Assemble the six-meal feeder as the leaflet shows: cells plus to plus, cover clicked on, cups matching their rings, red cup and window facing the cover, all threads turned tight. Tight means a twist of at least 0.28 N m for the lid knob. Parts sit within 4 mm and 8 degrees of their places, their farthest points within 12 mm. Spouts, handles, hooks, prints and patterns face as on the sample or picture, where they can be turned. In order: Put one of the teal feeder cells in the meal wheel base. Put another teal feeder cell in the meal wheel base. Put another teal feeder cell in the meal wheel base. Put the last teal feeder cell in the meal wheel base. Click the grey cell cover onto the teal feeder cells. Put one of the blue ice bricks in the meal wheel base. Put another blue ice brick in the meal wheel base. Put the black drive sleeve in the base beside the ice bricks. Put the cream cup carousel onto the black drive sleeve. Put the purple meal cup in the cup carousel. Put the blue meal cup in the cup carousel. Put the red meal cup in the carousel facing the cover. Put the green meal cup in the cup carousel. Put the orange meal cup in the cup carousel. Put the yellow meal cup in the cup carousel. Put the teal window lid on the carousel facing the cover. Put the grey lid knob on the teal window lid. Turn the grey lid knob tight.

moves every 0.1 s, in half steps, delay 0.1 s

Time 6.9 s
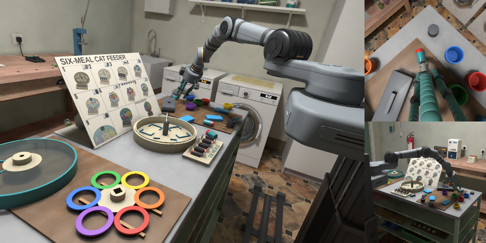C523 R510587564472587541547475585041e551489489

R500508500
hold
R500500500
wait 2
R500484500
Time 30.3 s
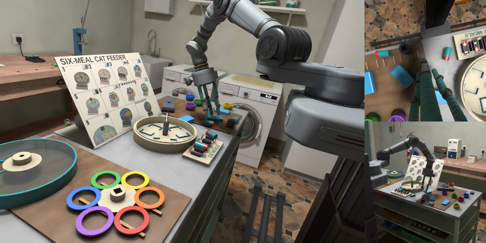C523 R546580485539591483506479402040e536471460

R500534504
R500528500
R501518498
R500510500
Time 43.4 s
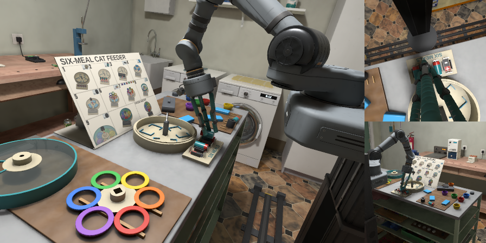C523 R536578433539590482501480402030e527458426

hold
hold
hold
hold
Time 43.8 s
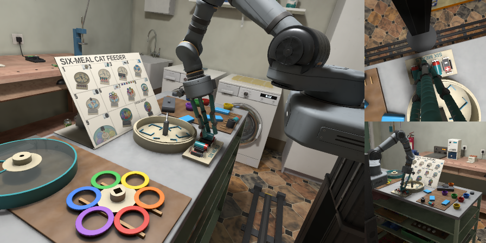C523 R536579433538591481501479402030e526459426

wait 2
R500504500502498508500
R500510500505498515500
R503514499507500516500
R503514499506500510500
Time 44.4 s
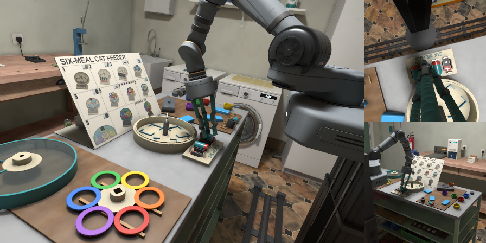C523 R536580433533593483503481402030e528458425

R503510499
hold
R500502500494500487500
R496504502490500478500
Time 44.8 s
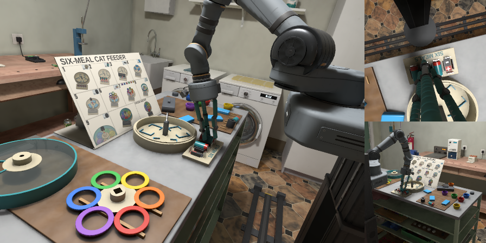C523 R537582433529595486504484401030e530458425

R494510503491500483500
R497514501
R503510499
R503508499
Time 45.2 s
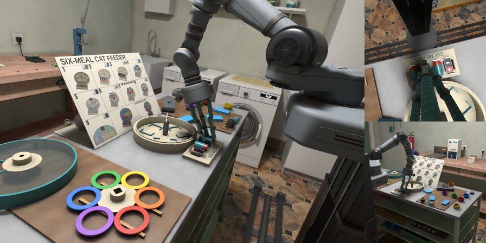C523 R536584433539590480501478403030e524464428

R500508500
hold
hold
hold
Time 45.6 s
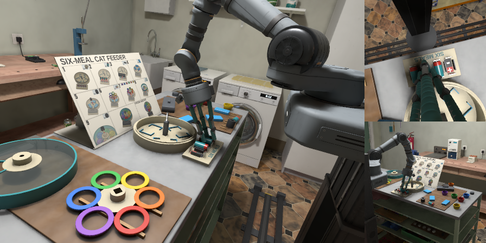C523 R536585433539590480501478402030e524465429

R500502500500500500510
R500502500500500500506
hold
hold
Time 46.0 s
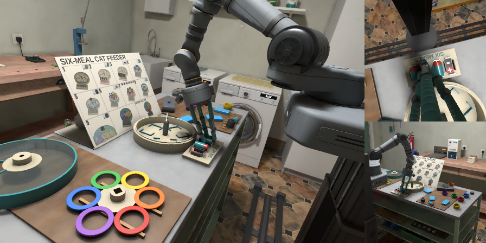C523 R536585433539590480501478402035e524465429

R500496500
R500486500
R500484500
R500490500
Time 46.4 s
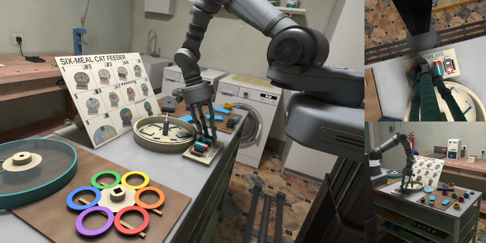C523 R536584433539590480501478402036e524463428

hold
hold
hold
R500500500500500500478
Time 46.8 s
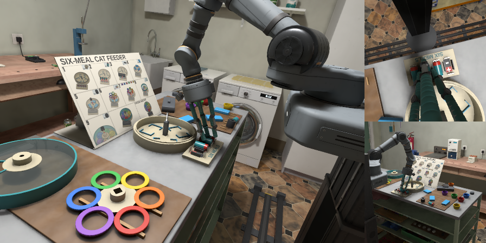C523 R536582433539590480501478402036e525462428

hold
hold
hold
hold
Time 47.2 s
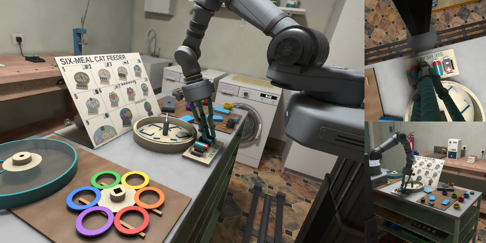C523 R536582433539590480501478402019e525462428

hold
R500504500
R500510500
R500516500
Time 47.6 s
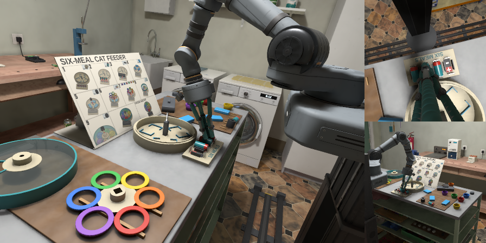C523 R536583433539590480501478402014e524463428

R500520500
R499522502
R499522502
R499524502
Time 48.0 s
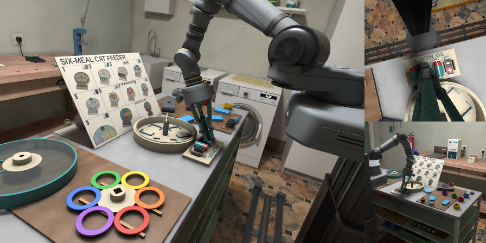C523 R536584433539590480501478402014e524464429

hold
R499516502
R499506502
R499502502
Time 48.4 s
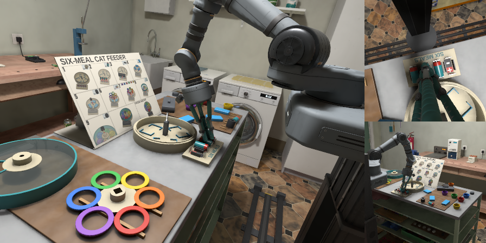C523 R536584433539590480501478402014e524464429

hold
R499502502
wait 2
R499480502502500501526
R501460505501500503500
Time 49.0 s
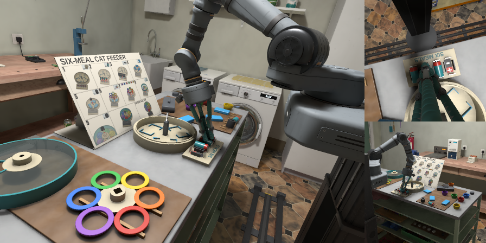C523 R536584433539590480501478402014e524464429

R519454527498498508500
R537460556496498514500
R549476579496498519500
R554494591497496521500
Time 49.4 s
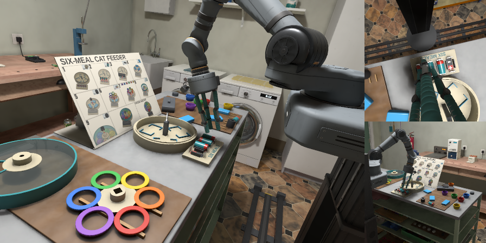C523 R540575439533592480504478403037e532455430

R556500595496494523500
R557500593498494524500
R556500595498496524500
R558500596498496524500
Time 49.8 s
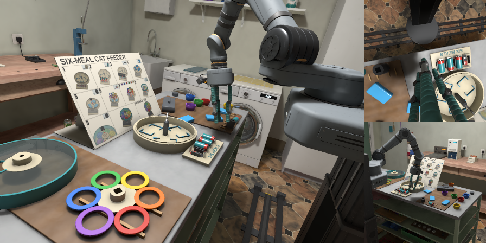C523 R552574459517596478511476403040e548453445

R558500596499494525500
R557498593499494525500
R556498592499496525500
R557500593499496525500
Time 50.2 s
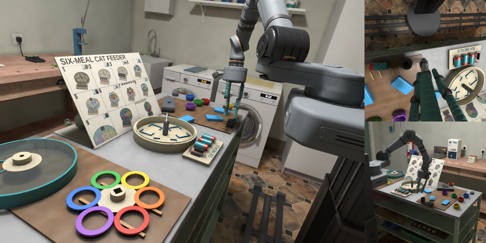C523 R565574480499597477519478404040e566455461

R557502593499494525500
R553502588500494523500
R544510572501496519500
R529520549501498514500
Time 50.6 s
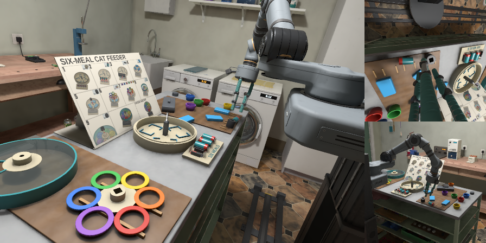C523 R577574500483595475526480406040e583462477

R513522526502500508500
R504518509
R499510502
hold
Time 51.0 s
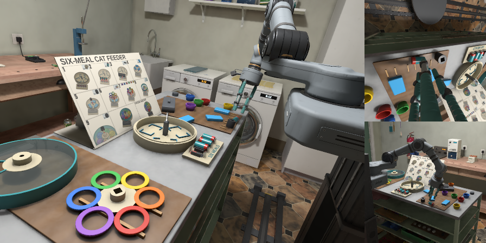C523 R581578507476594475528482406040e590468483

hold
hold
hold
R502510497503486499500
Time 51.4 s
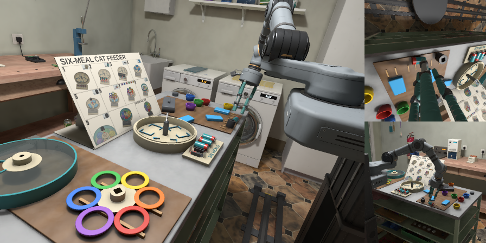C523 R581579507476594476528483406040e589468483

R502522492504476498500e487516502
R500532493501482498500e489522503
R499536497501492498500e494526506
R500532500
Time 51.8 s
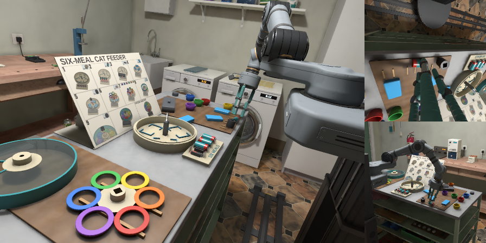C523 R581584506480595475539484409040e588471484

R500524500
R500512500
R500504500
R500500500
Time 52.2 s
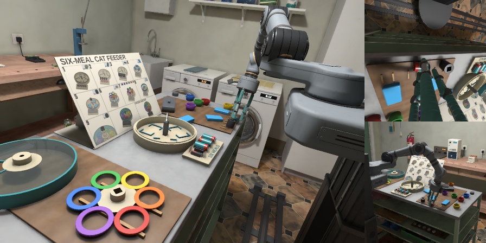C523 R581588506481595475540484410040e588475485

R500500500500498500500
hold
R500500500500500500500
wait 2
R500500500500500500480
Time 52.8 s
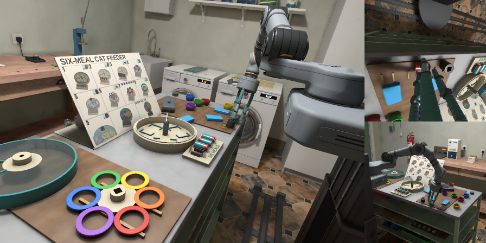C523 R582588506481595475540484410040e588475485

hold
hold
hold
hold
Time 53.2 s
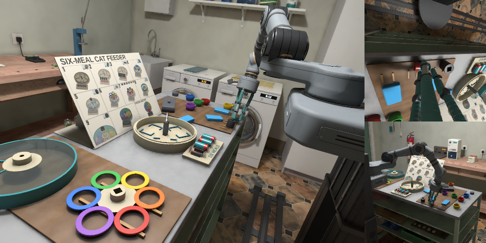C523 R582588506481595475540484410030e588475485

hold
hold
hold
hold
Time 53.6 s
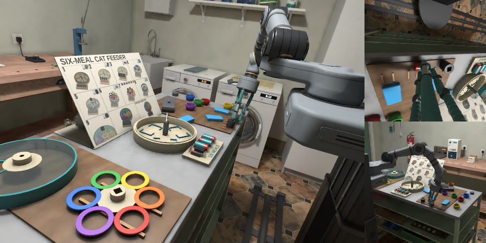C523 R582588506481595475540484410029e588475485

hold
R500476500
R498450496500498500500
R488434477503488499500
